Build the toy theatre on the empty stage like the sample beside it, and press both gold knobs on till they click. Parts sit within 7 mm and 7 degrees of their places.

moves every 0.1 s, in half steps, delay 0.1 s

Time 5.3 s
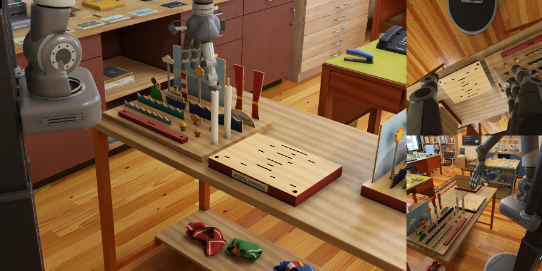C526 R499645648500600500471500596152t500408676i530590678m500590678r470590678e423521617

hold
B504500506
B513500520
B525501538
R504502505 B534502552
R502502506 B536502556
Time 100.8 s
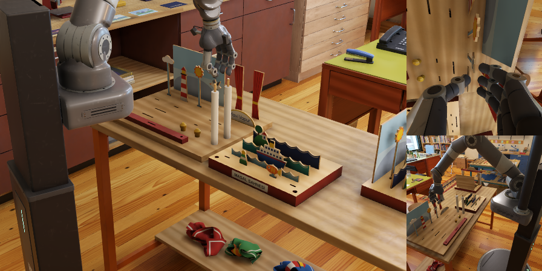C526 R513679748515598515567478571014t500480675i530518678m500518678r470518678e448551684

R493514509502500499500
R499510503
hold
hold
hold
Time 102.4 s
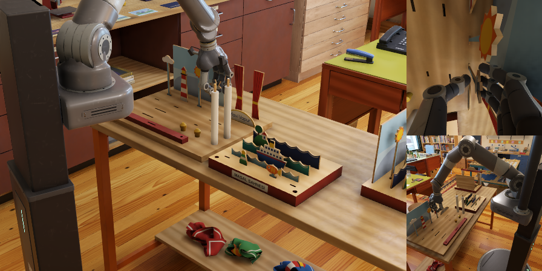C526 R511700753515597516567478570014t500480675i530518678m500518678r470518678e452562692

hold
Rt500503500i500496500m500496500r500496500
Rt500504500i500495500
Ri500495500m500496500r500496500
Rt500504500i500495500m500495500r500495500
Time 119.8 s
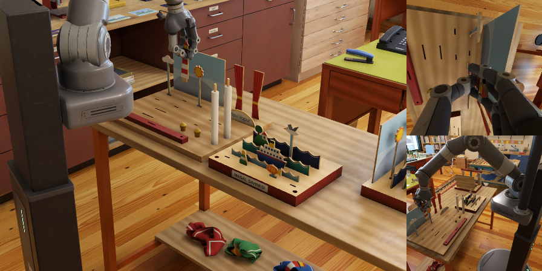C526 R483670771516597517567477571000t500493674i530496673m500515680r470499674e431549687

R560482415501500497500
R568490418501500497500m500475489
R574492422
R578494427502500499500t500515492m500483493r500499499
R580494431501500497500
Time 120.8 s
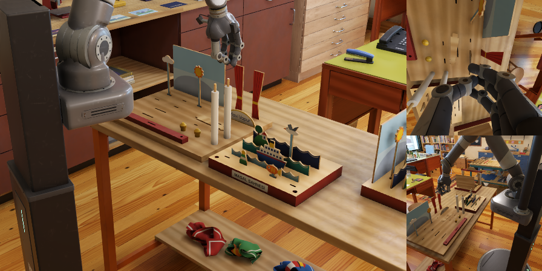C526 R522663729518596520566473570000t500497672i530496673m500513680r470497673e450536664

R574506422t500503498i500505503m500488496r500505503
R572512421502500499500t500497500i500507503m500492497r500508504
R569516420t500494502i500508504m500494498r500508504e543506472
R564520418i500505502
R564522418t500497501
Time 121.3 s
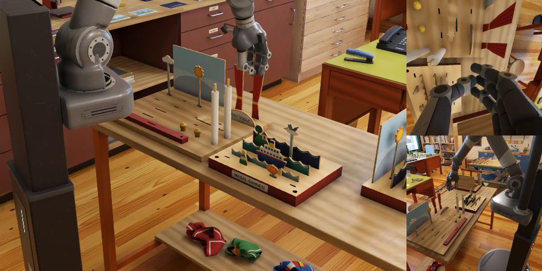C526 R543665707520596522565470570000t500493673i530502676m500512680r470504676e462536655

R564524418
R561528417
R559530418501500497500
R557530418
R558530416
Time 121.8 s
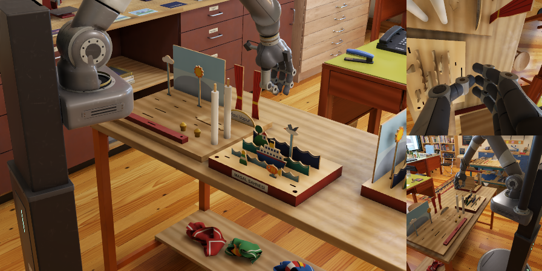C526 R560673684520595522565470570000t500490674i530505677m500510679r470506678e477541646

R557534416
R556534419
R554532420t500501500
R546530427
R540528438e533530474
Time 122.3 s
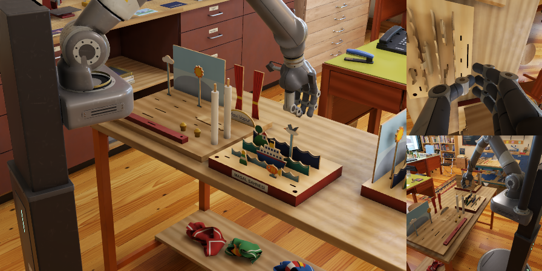C526 R575681664520595522565470570000t500490674i530505677m500510679r470506678e490549634

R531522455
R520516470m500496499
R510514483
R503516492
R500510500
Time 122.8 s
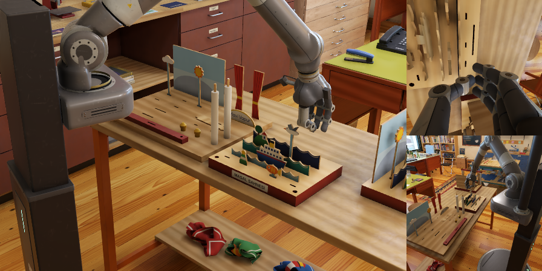C526 R584688650520595523565469570000t500490674i530505677m500510680r470506678e497555629

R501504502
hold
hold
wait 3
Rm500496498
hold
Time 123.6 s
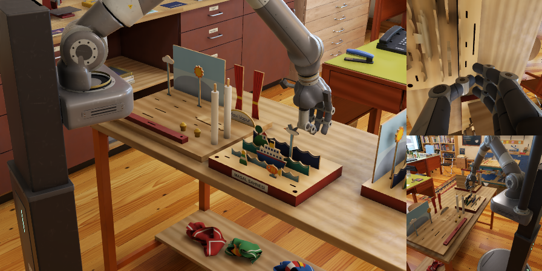C526 R584690650521595523565469570000t500490674i530505677m500510679r470506678e498556629

Ri500501500m500497498
Rt500494502i500515505m500507502r500515505
Rt500469509i500548509m500529506r500548509
Rt500441508i500590497m500551506r500589496
Rt500433502i500590484m500571497r500588483
Rt500446495i500572471m500553493r500570471
Rt500465492i500534479m500531492
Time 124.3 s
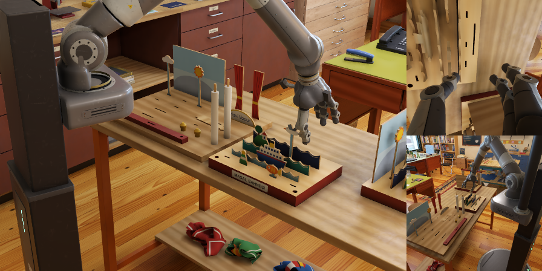C526 R584690650521595523565469570070t500453684i530571685m500547686r470572685e498556629

Ri500517487
Rt500491496i500507494r500507494
R498500501t500499498m500498499
R491496504t500509499m500489500
R480490510t500510499i500501499m500489499
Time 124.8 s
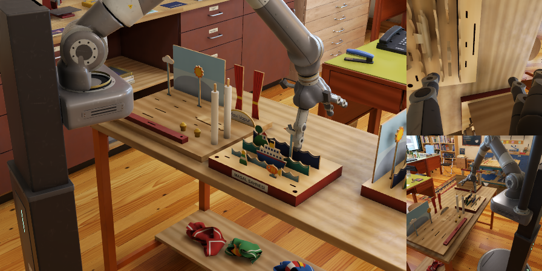C526 R584690650521595523565469570152t500409677i530624658m500590678r470624658e498556629

R461480520t500510499m500489499
R442470532t500508499m500489499
R426462541t500507500m500488500
R419456544t500507500m500487500
R415456546t500507500m500487501
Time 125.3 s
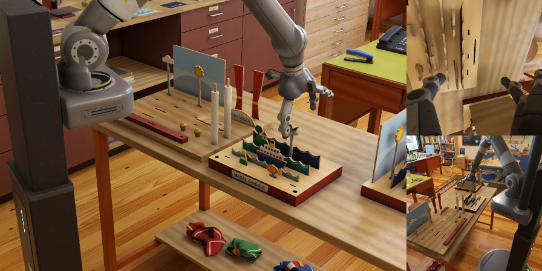C526 R574684656521595523565469569125t500423676i530625657m500571678r470625657e488546631

R415456546499500503500t500507499m500487500
R416458547t500508499m500488500
R416458547499502503500t500508500m500488499
R416460547498502505500t500509500m500488493
R415462550t500510500m500488488
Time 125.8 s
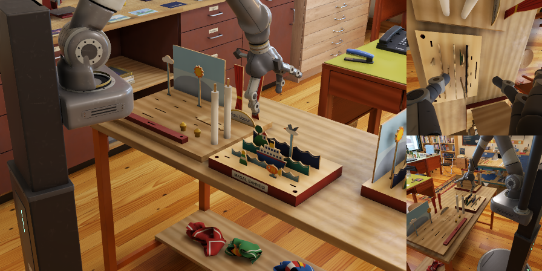C526 R550672668521595522565469569096t500433676i530625657m500552678r470625657e469532636

R416466554497500503500t500511500m500487484
R417470556496502506500t500510500m500489489
R416478560494502507500t500510499m500492494
R418488564494504507500t500512491m500498498
R424504568493506509500t500512487m500498499
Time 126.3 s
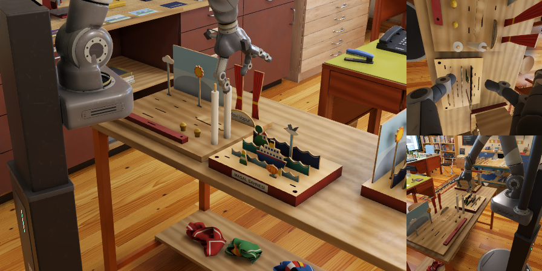C526 R523662684518597519568474569060t500448676i530625657m500531661r470625657e450525639

R431516574490506513500t500512484
R441536578487506516500t500511489
R452552578485508517500t500507496m500499500e511538586
R467568572488508513500t500500504i500496503m500491497r500496503
R482578566491506510500t500496502i500499500m500499500r500500501
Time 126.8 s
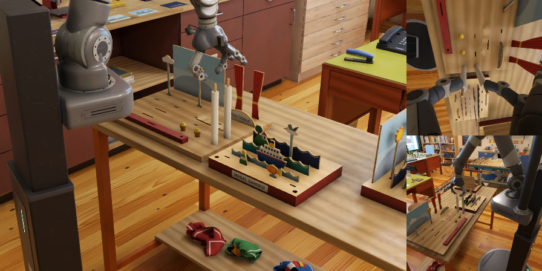C526 R505669704507599507575490566039t500467658i530625657m500529660r470625657e447530655

R494584561492504507500t500500499i500501499
R503588555496504506500t500502497
R505592554499502503500r500501499
R508590551500500500500t500503499
R510584546
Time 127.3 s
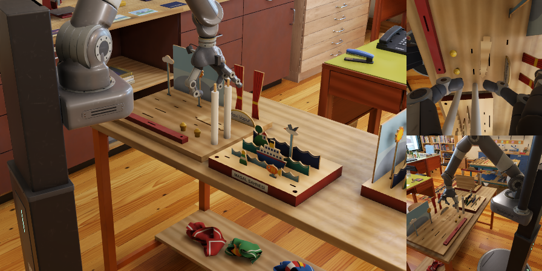C526 R503693721500600499578500563038t500466658i530625657m500528660r470624657e456548678

R511578539
R509562529
R506546521
R505532513t500501500
R504522505
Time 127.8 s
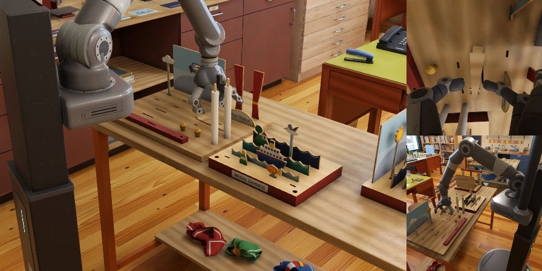C526 R505712731500600499578501563036t500468658i530625657m500528660r470625657e462565689

R502512499
R500504500
hold
R500500500
hold
hold
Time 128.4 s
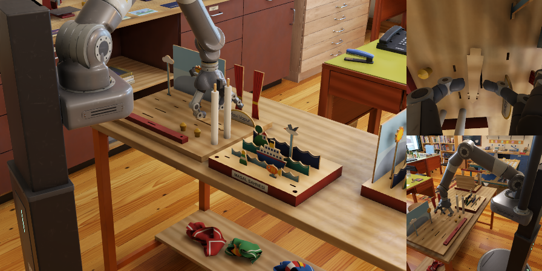C526 R505716732500600500578500563036t500469658i530625657m500528660r470625657e463567690

R499508498501500502500
R499518498
R501528497
R502532499
R500528500
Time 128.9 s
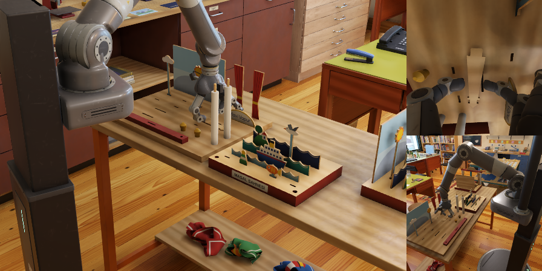C526 R505720731499600500578500563036t500469658i530625657m500528660r470625657e464570691

R500518500
hold
hold
R500504500500502500500t500504500m500496501
Rt500511500m500490500
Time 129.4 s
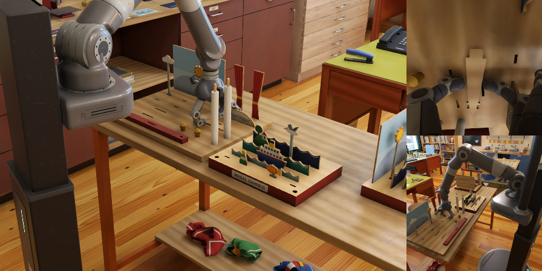C526 R505723731500600500578500563035t500469658i530625657m500528660r470625656e465573692

Rt500505498i500497503m500492497r500497503
Rt500510495i500493506m500484492r500494505
Rt500507496i500493506m500488494r500493506
Ri500492506r500492506
Rt500508497i500492506m500488495r500492506
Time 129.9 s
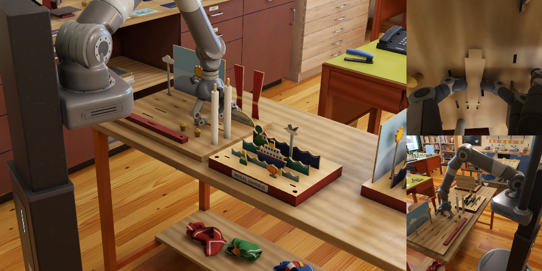C526 R505724731500600500578500562025t500474657i530620661m500522659r470622659e465573692

Rt500509496i500492506m500486494r500492506
Rt500510496i500492506m500485494r500493505
Rt500511495i500492506m500484493r500493505
R496502495t500512495m500483492r500492505
R496496495
R496490495t500513494i500492505m500481491r500493505
R496486495t500513493i500493505m500480490
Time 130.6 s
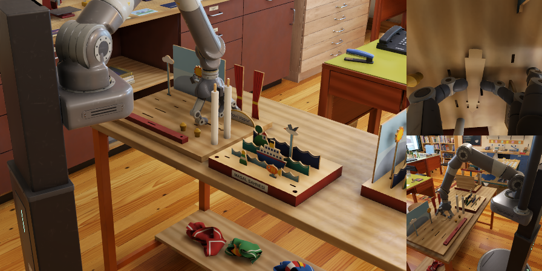C526 R505723732501600501578499563024t500475658i530614666m500522660r470614665e465572691

R497484497t500514493i500493504r500495504
R499482498i500494504m500479489r500493504
R499482498t500514492m500478488r500492505
Rt500515492i500496502r500492505
R500496500t500515491m500477487r500494504
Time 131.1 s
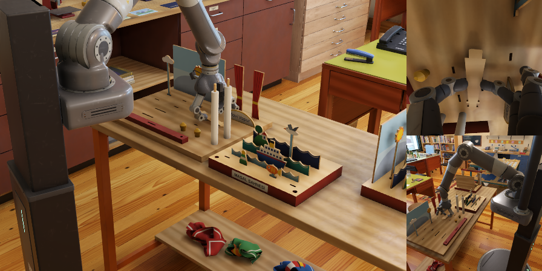C526 R505718731500600500578500563024t500475659i530604672m500522660r470607669e464569690

Ri500498501m500476487r500493504
Ri500496502r500492504
R499498498r500492504
R497488499
R493474499
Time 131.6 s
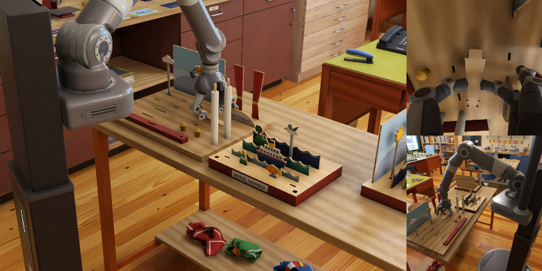C526 R505717731500600500578500563024t500475659i530598675m500522660r470602672e464569690

R487448499i500498501r500494503
R483424496
R480404493
R481396490500502500500e453430465
R485394485498508501500
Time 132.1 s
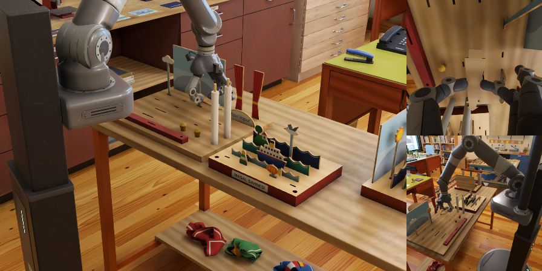C526 R501698730500600501578500562024t500475659i530596676m500522660r470596675e457556684

R489394479498512501500
R498396464498516501500
R506404452496520500500
R518416439496526500500
R528430426496530500500
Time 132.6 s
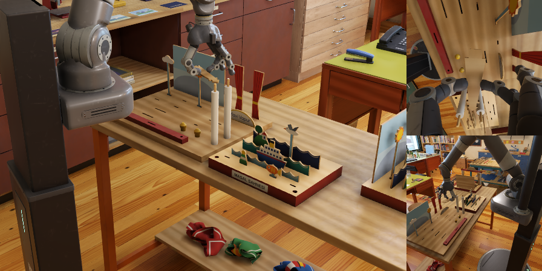C526 R500670721501600500587499550023t500475659i530596676m500522660r470596675e446538670

R540446412496532500500
R547462408496534500500
R548474407496536500500
R552480405497536497500
R551486403497534497500
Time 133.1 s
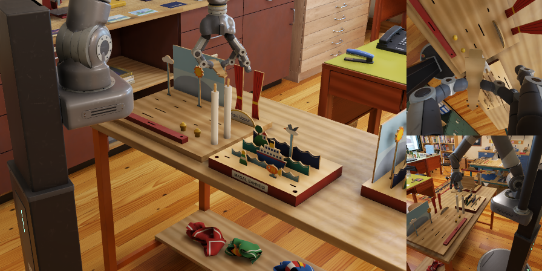C526 R512658696501600497598500519023t500475659i530596676m500522660r470596675e444530657

R551490403497534497500
R551494403497536497500
R550496406497536497500
R550496406497536497500e516504498
R551496403496536495500
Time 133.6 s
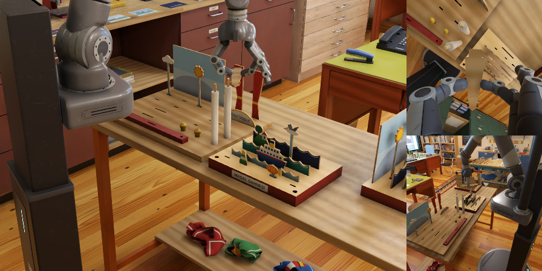C526 R526656669502600494599497485023t500475659i530596676m500522660r470596675e448528650

R551498403496534495500
R551498403497532497500
R551498403498532496500
R549500404498530494500
R549502404498526494500
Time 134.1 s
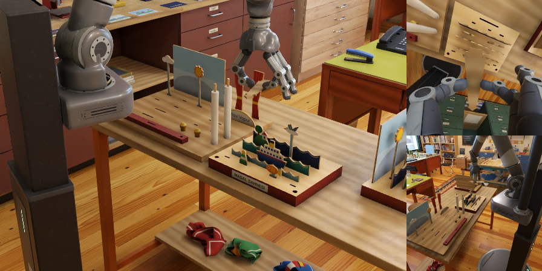C526 R541655643503600491588493454023t500475659i530596676m500522660r470596675e456530649

R551502403498524496500
R554504405498520496500
R552504405498518496500
R552504405498516496500
R552504405498512496500
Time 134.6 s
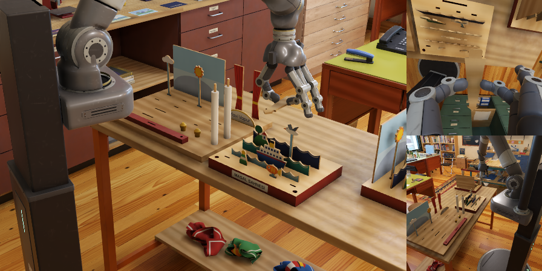C526 R554656619504599490578491438023t500475659i530596676m500522660r470596675e469536645

R552506405499508498500
R553506407499506498500
R551508412
R547508420
R537506433
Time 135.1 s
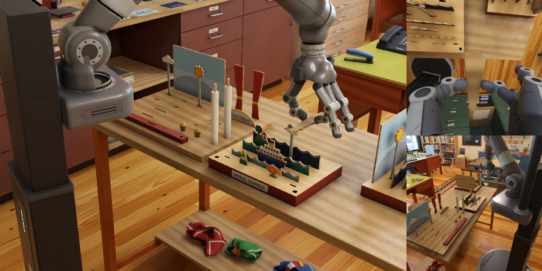C526 R570658591504599489573490432023t500475659i530596676m500522660r470596675e486545636

R529506449
R518508469
R509510485
R504512494
R500512500
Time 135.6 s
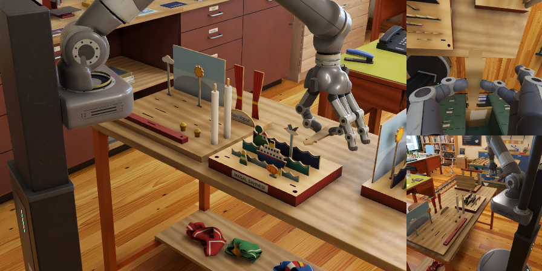C526 R576661580504599489573490432023t500475659i530596676m500522660r470596675e493551629

R498508501
hold
hold
hold
R500504500e501508508
R500512500e501516508
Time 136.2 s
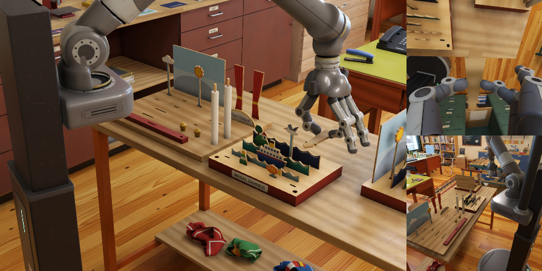C526 R576662580504599489573489432023t500475659i530596676m500522660r470596675e494552629

R501522502e501524502
R500532500e500532500
R500540500e500538500
R500546500e502542499
R500546500e502542499
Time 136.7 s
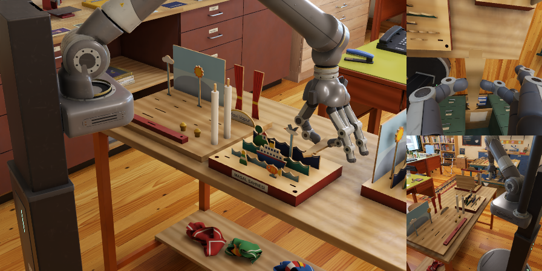C526 R576670580504599489573489432023t500475659i530596676m500522660r470596675e494559630

R500546500e500542500
R500542500e500540500
R500540500e500538500
R500536500e498536501
R500534500e498536501
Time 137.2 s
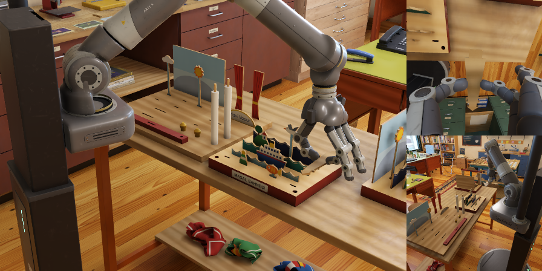C526 R576682580504599489573489432023t500475659i530596676m500522660r470596675e495571630

R500538500e498538501
R500538500e498540501
R500540500e498540501
R500538500e498538501
R500540500e501538502
